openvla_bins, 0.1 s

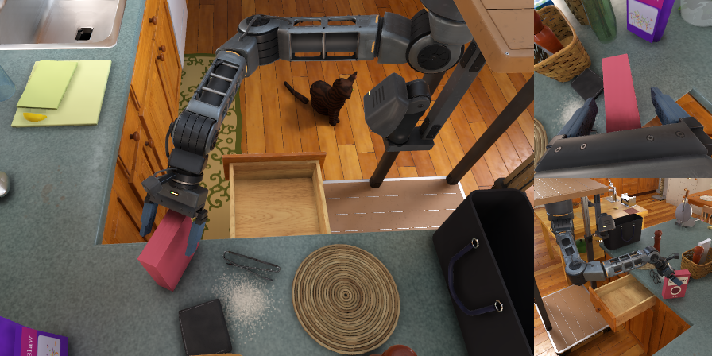R -200 123 747, -29 92 27, -92 -35 18, 94. Camera 1765, 3 -52 -85

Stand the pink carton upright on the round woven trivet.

128 128 128 128 128 128 146
